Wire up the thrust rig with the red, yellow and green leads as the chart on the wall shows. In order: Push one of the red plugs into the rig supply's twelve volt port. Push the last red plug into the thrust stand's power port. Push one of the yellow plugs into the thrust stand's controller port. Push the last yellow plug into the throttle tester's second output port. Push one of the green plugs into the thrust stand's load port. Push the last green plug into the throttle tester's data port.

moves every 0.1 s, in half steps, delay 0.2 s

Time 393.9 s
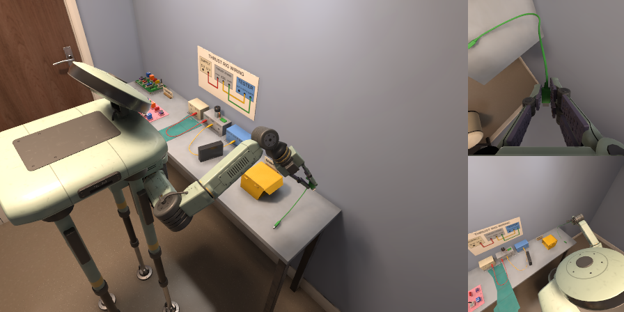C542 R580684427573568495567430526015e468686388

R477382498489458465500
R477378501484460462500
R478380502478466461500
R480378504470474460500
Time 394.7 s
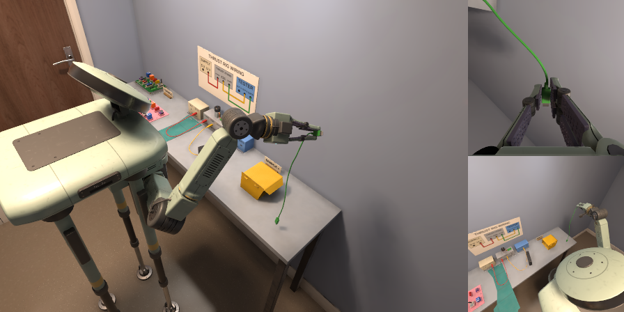C542 R570630427593526527500428570015e465687386

R477402529457494463500e551494530
R473436543458494468500e535498520
R470472551462494477500
R469488557469492484500
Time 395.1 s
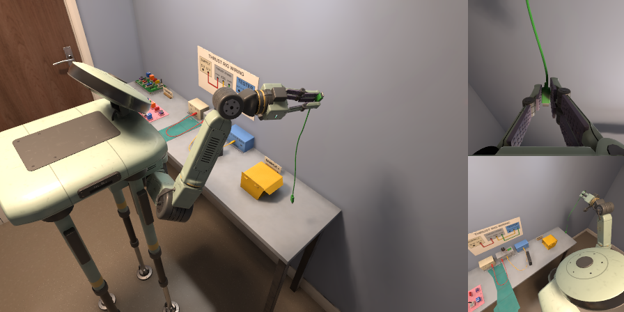C542 R565605431596507528477458588015e472682392

R470498561475488492500e518502509
R467502569486484499500e534506516
R463502580494482502500e527498517
R454500598496484501500e526492522
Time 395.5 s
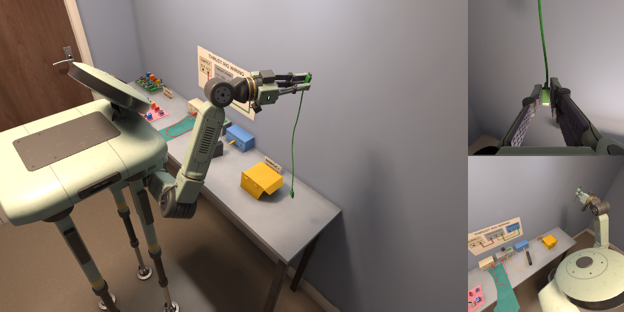C542 R558601445594503535466485593015e476682395

R447500609496486501500e541490536
R447502612494486502500e564494556
R447502612494484502500e583496574
R449500607496484501500e576494582
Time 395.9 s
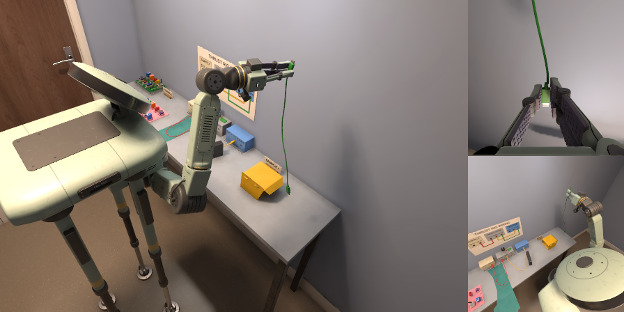C542 R549601463590504544457488589015e481680399

R448500606497484500500e558488579
R444500611498484501500e536478569
R447500609500482503500e519472554
R451500595501476504500e517482546
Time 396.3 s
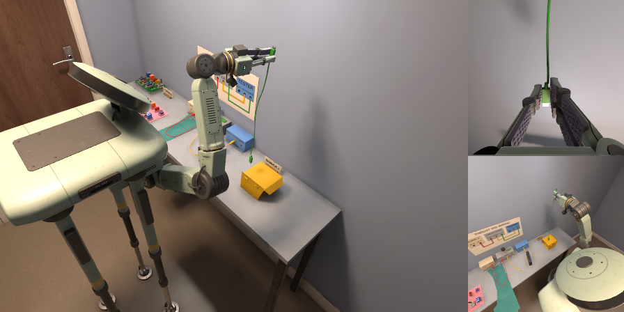C542 R537602488584507555446491584015e497679416

R463500575504474505500e519496539
R470500561507472505500e522504536
R472500557508472506500
R471506556508474509500
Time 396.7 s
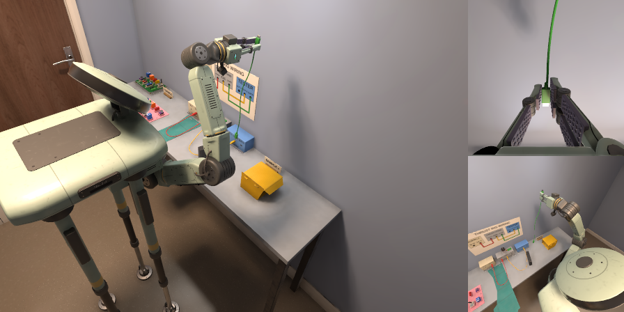C542 R526602510572509569432487572015e503675429

R473520551506478508500
R481552537505484506500
R493580519504490505500e533566496
R498584507500494503500e523562484
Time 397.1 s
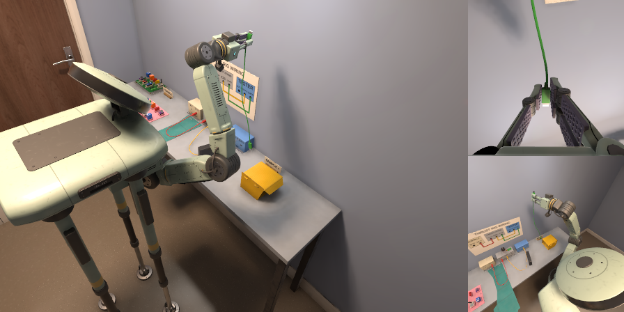C542 R519605522558508581421480558015e508680433

R500572503495498504500e505542472
R500540500
R500512500
hold
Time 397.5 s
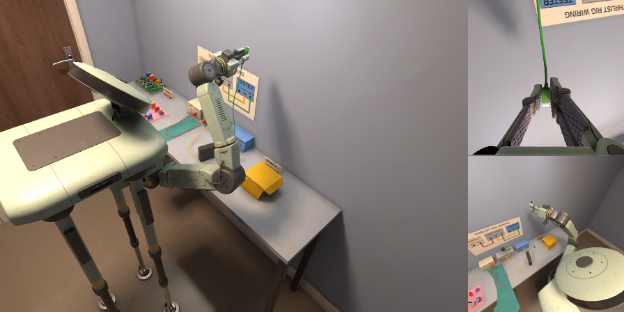C542 R519622523555510583420478556015e511691429

hold
hold
hold
hold
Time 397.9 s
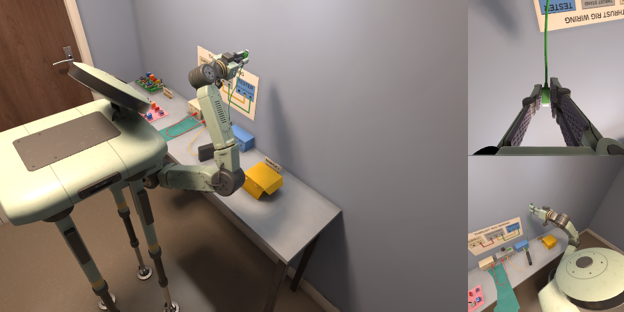C542 R519622524555510583420478556015e511691429

hold
hold
hold
hold
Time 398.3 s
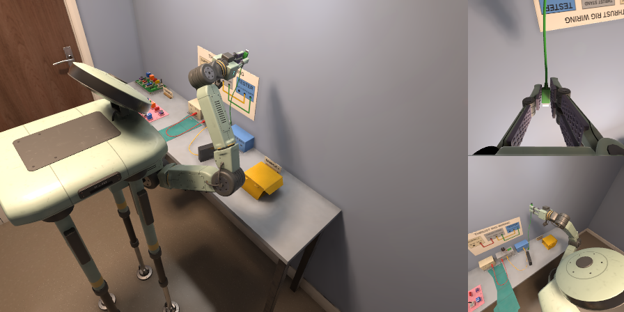C542 R519622523555510583420478556015e511691429

hold
hold
hold
hold
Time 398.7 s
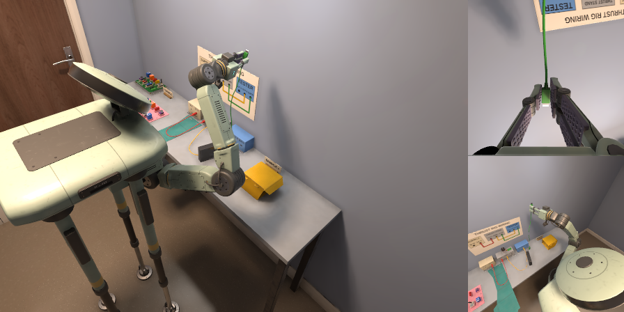C542 R519622523555510583420478556015e511691429

hold
hold
hold
hold
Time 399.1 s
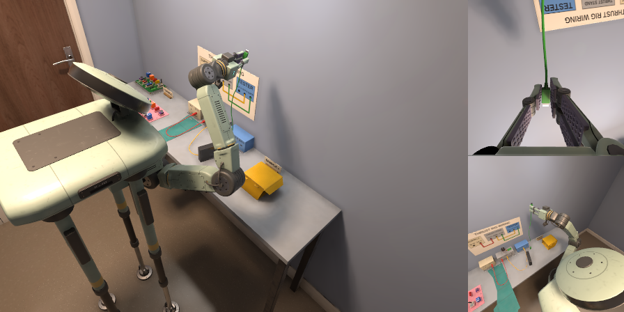C542 R519622523555510583420478556015e511691429

hold
hold
hold
hold
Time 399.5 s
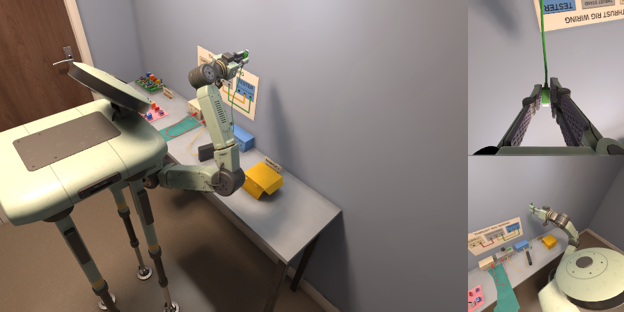C542 R519622523555510583420478556015e511691429

hold
hold
hold
hold
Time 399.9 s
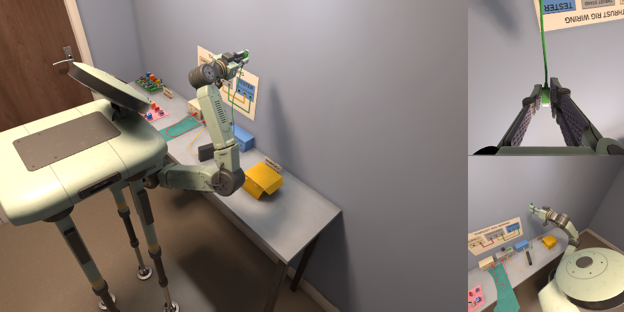C542 R519622523555510583420478556015e511691429

hold
hold
R499534498
R497570497497502500500
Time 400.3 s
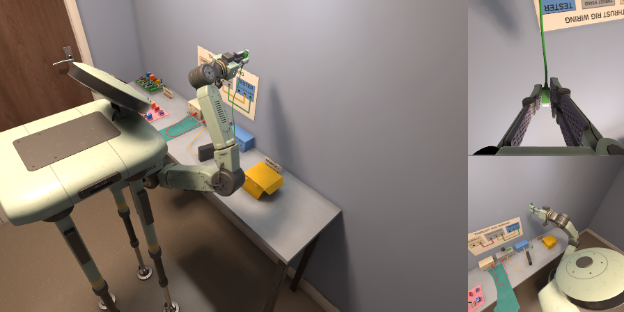C542 R519622523555510583420478556015e511691429

R493590495488506502500
R485596492474510503500
R471594487460514508500e481472480
R462588485448518512500e473436489
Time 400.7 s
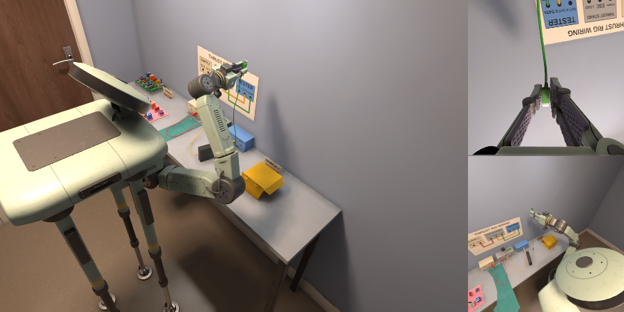C542 R518635523557513581421480558015e511698425

R456576485443516516500e467414501
R456566482444514523500e469416513
R456562482447510531500e465420514
R455562483451506535500e479442525
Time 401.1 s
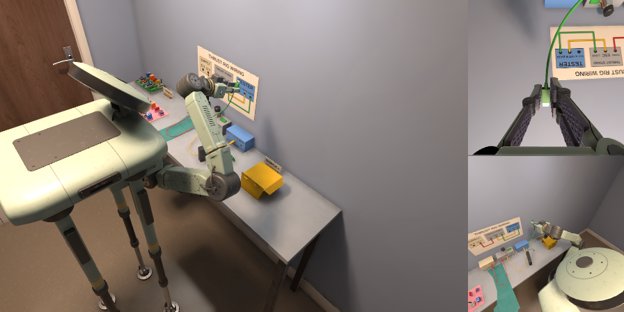C542 R510654520563543564430497571015e506687422

R449570483456502541500e500468534
R443580488463500546500
R441582497472500544500e501488517
R438580510476498540500e501490517
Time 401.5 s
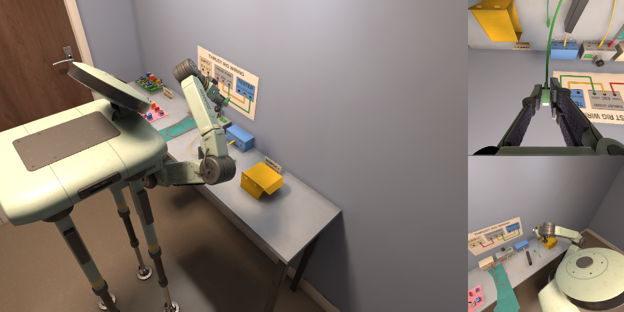C542 R498671516546581536432506573015e502674428

R441578526480498535500e509494529
R443576537483498530500
R443576544486498524500
R443574547487498521500
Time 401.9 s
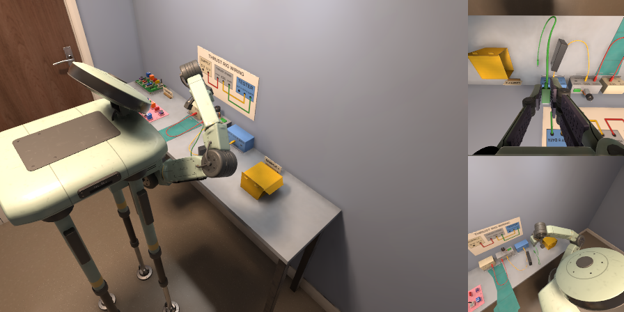C542 R485689519521596520431500573015e503673434

R448570551489500515500e525504568
R451570557492500512500e537524589
R453568562e536530590
R457564567507500502500e530536587
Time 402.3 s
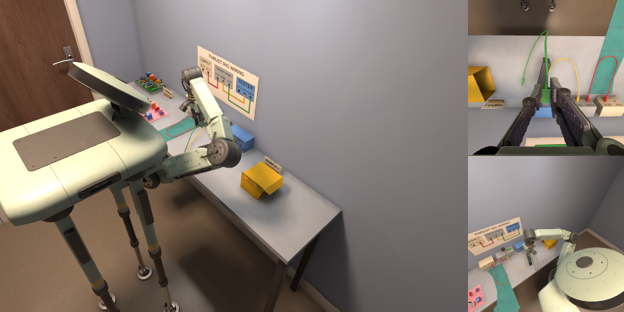C542 R473705530507599510431498573015e509674450

R464564572517500496500e523534569
R476566574523498494500e521542560
R498568572519498495500e523554556
R518572571e518550550
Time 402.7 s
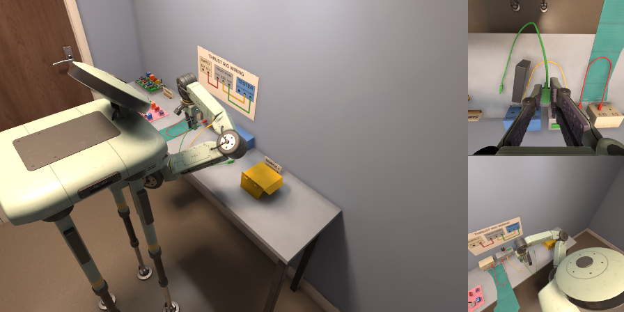C542 R465719544507599515431494572015e514681466

R534570566493500504500e510538549
R545566561478500508500e505536559
R556560558473500512500
R559554555475500510500e495520554
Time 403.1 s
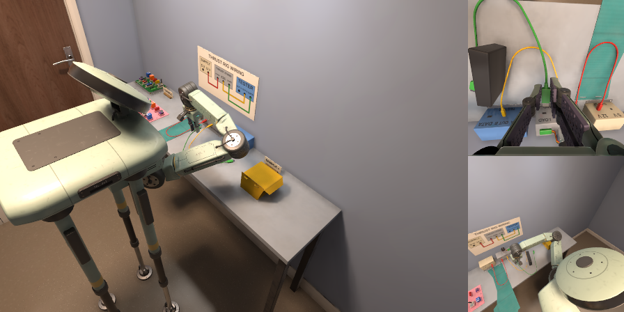C542 R468733557507598517431493572015e517689476

R558542551485500504500e494508539
R551528546
R542520535
R533514527
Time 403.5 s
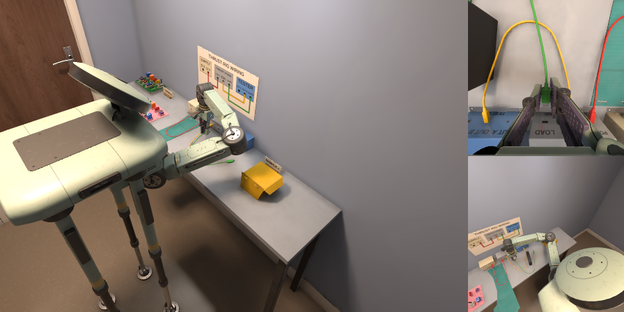C542 R479745569499600499431501572015e516694488

R517504514
R507500505
hold
hold
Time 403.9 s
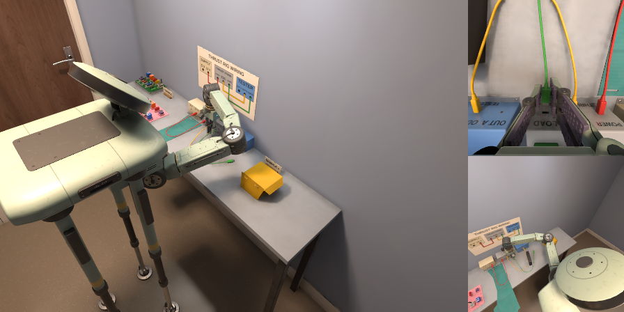C542 R486749575500600499431501572015e516696491

hold
R505498503501502502500
R509498508
R512500511
R509502511
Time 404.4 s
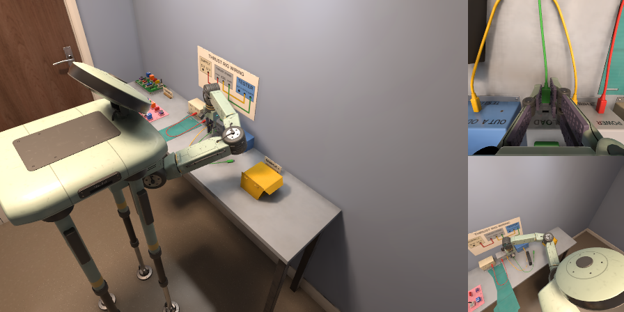C542 R486749576500600500431500573015e516696491

R508500509
R508500506
R508498506
R509500508
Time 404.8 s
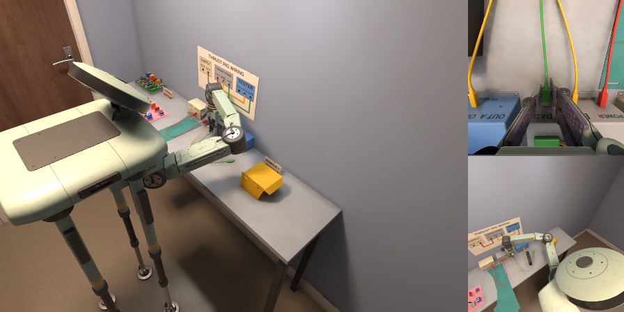C542 R489749578499600500431500573015e516697492

R510500509
R512500511
R513500513
R513500513
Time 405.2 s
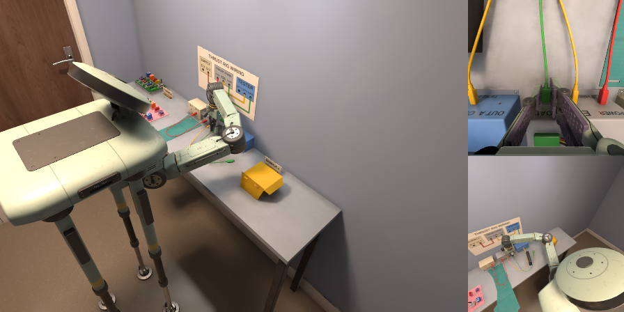C542 R490749579499600499431500573015e515697493

hold
R513500513505502496500
hold
hold
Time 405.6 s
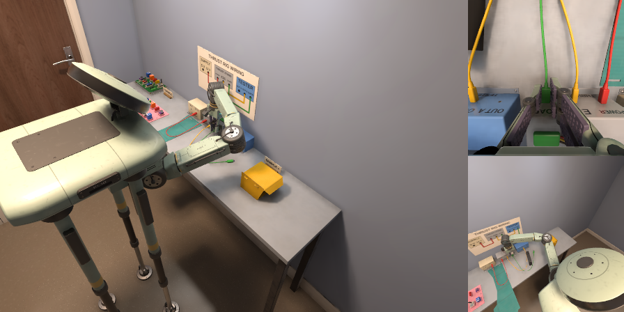C542 R490749579498600498431500572015e515697494

R507500505
R500500500
R499500498
hold
hold
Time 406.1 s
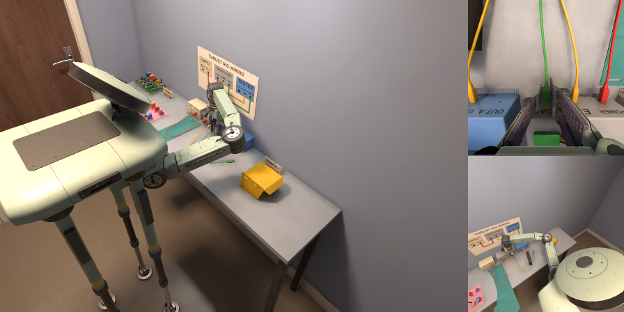C542 R490749579500600500431500573015e516697493

R502498499500500500510
R500498500500500500508
hold
R500500500
hold
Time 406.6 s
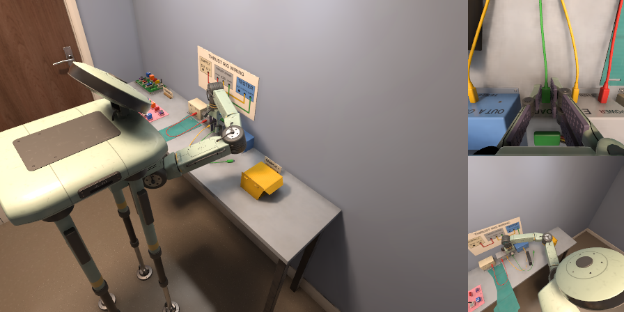C542 R490749579500600500431500573019e515697493

hold
R499466493500502500515
R500432482502504499500
R518424459512510493500
R538436440524518488500
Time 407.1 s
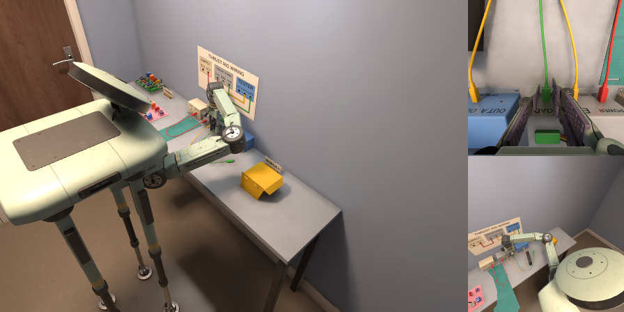C542 R490746579500600500432500573024e515695492

R551452427536524481500
R554468421541524474500
R553484414527524480500
R555494407508524494500
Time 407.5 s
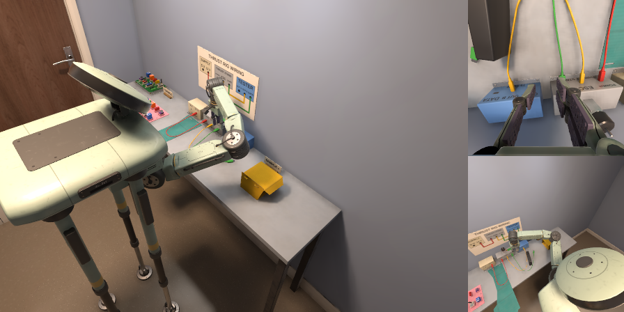C542 R497731566511598517441492581038e517688471

R554502408482524515500
R549506405464524532500
R534520412466522534500
R521538415473522530500
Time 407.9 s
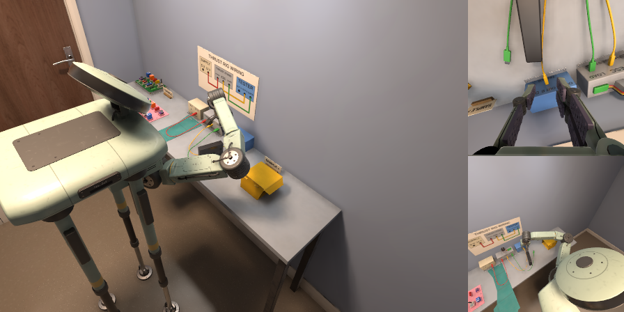C542 R509729546519596521456489589038e516689447

R500554440484520518500
R482564463492516506500
R479554481496512501500
R484538487498508501500
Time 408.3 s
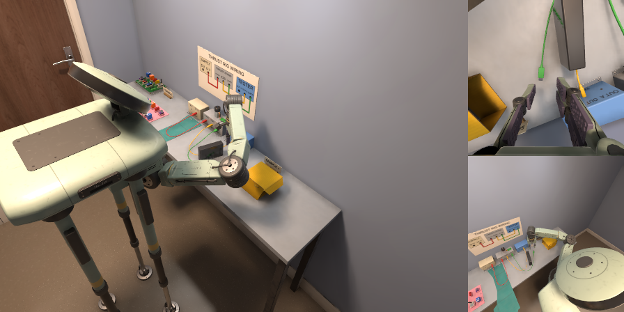C542 R513739528500600501474499597038e516694438

R492518494
R496506498
hold
hold
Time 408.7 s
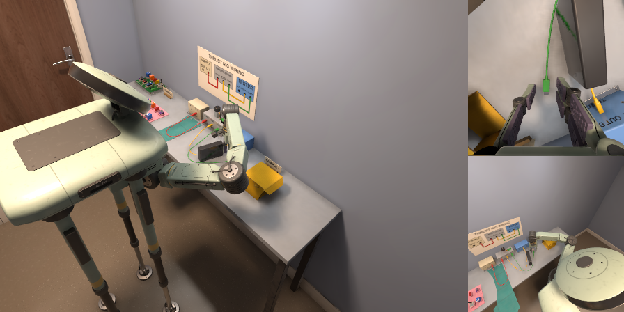C542 R510746526500600500479500598038e515696436

hold
R500526503500502500492
R498552504
R498552504
R498538501
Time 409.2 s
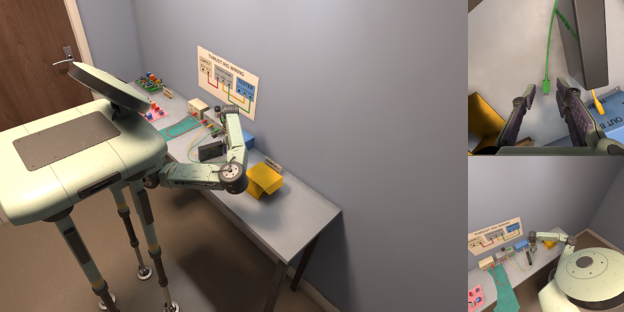C542 R510748526500600500479500598037e516697437

R500520500
R500508500
hold
R500500500500500500470
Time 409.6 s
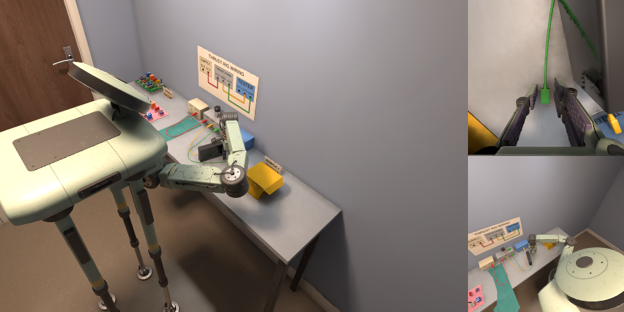C542 R509757527500600500480500598030e517701437

hold
hold
hold
hold
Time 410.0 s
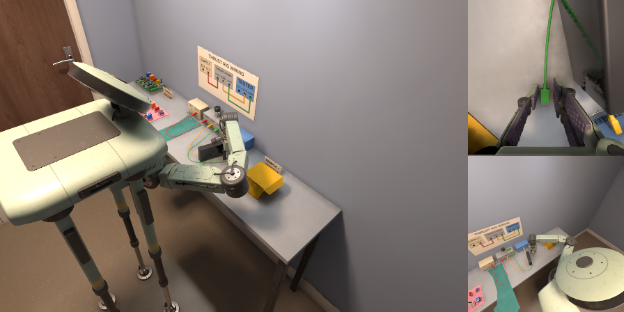C542 R509757527500600500480500598023e517701437

hold
hold
hold
hold
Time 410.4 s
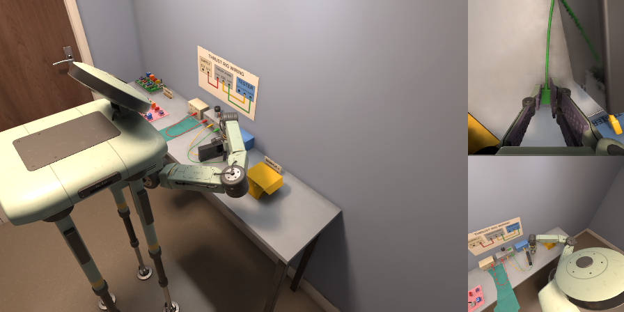C542 R510757527500600500480500598015e517701437

hold
R504472505500498500500
R512448511500490500500
R522456523500470500500
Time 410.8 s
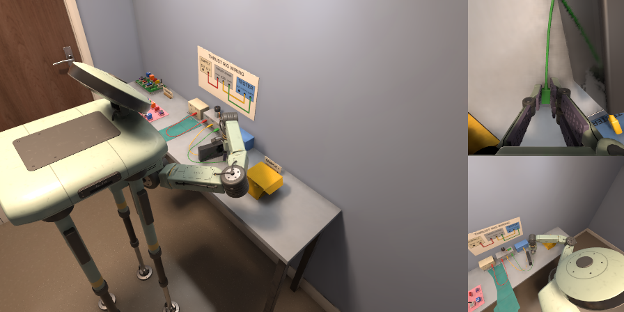C542 R510755527500600500479500598015e517700437

R531478537500450500500
R526494546500442500500
R515500550500446497500
R511502545500458497500
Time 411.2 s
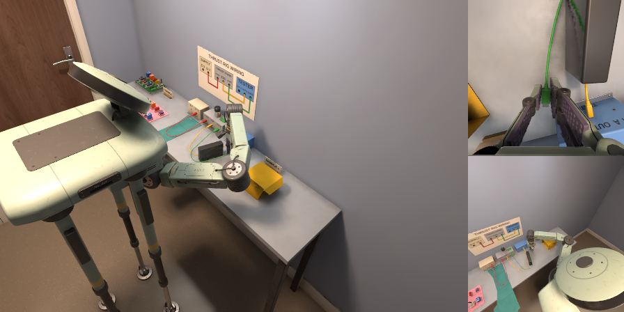C542 R515748533499600500454500589015e518699442

R511504535502474499500
R507504518
R502502506500496500500
hold
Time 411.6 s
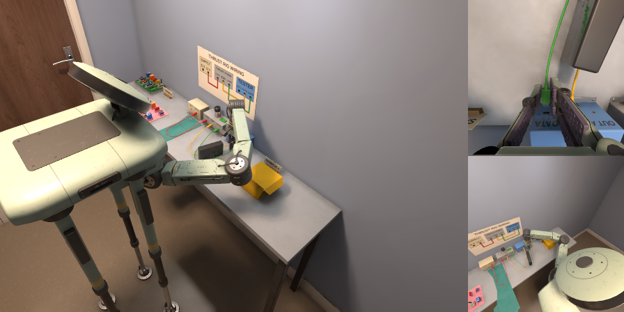C542 R517749542500600500432500573015e521702453

R500500500500500500500
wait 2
R504500502500498500500
R508500504500494500500
R509500505
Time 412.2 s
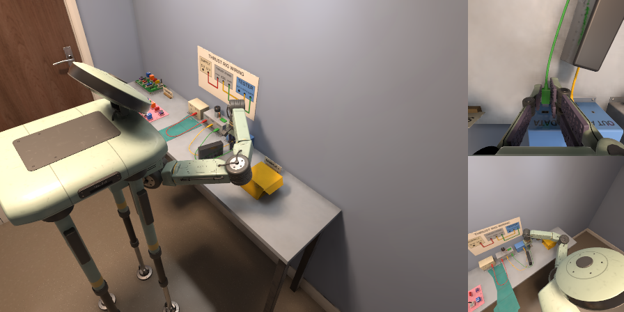C542 R517749542500600500431500573015e521702453

R508500506
R506500508
R506500508
R509500508
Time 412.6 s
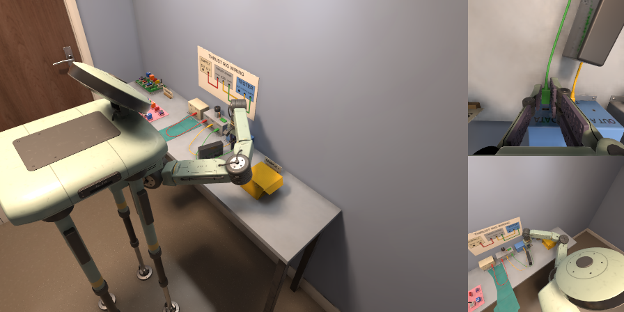C542 R519749543500600500430500571015e521702454

R509500508
R509500508
R510500509
R512500511
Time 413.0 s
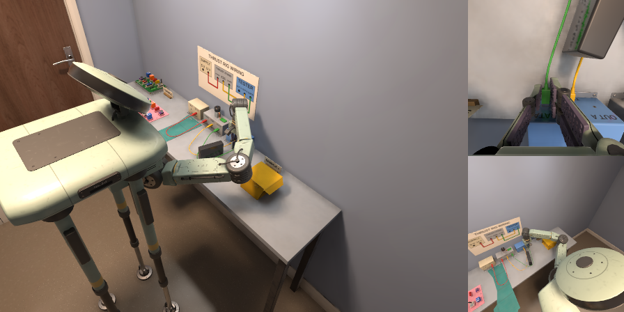C542 R520749544500600500430500571015e521702456

R513500513
R510500509
hold
hold
